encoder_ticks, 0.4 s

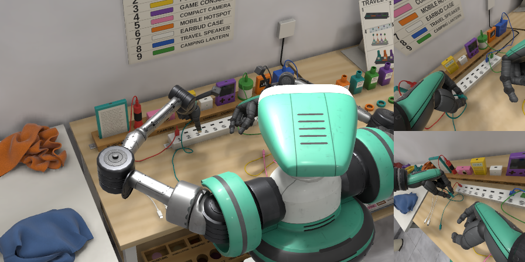R joints 67 49 -53 104 102 -68 56, 472 -42 154, -54 69 -48, 82 30 -49, 14, tips 15 27 124, 15 68 126, 6 43 74, -10 40 66, -22 39 60. L joints 104 44 -92 102 77 -58 52, 563 55 138, -13 -21 -97, -96 26 7, 0, tips 15 -36 125, 16 -55 126, 7 -44 65, -10 -42 58, -22 -41 53. Torso joints 200. Base. Camera -653 608 1324, 67 -31 -67, -41 -91 1
2805,2607,1450,3236,3205,1275,2691,14,15,27,124,15,68,126,6,43,74,-10,40,66,-22,39,60,3234,2543,1000,3205,2927,1388,2644,0,15,-36,125,16,-55,126,7,-44,65,-10,-42,58,-22,-41,53,200,0,0,2048

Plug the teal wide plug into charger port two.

2856,2627,1424,3372,3026,1286,2716,14,15,27,124,15,67,126,6,44,74,-10,40,66,-21,39,60,3257,2421,942,3106,2757,1283,2804,0,17,-49,121,18,-41,122,7,-45,63,-10,-43,56,-22,-42,51,200,0,0,2048
